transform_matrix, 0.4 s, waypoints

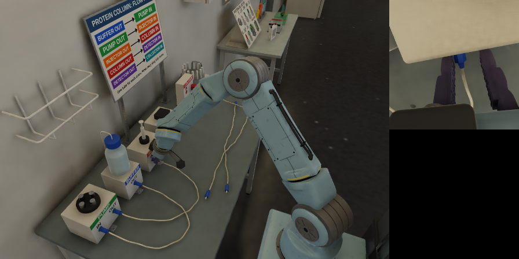R 625 -121 57, 37 -5 -93, 0 -100 6, 27. Base. Camera 192 491 821, 31 -70 -64, -92 -39 -2
matrix: 0.930 0.003 0.368 0.625 0.023 -0.998 -0.050 -0.121 0.367 0.055 -0.929 0.057; gripper: 0.027
base: 0.000 0.000 0.000

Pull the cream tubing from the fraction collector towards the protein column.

matrix: 0.929 -0.004 0.370 0.597 0.016 -0.999 -0.052 -0.120 0.370 0.054 -0.928 0.086
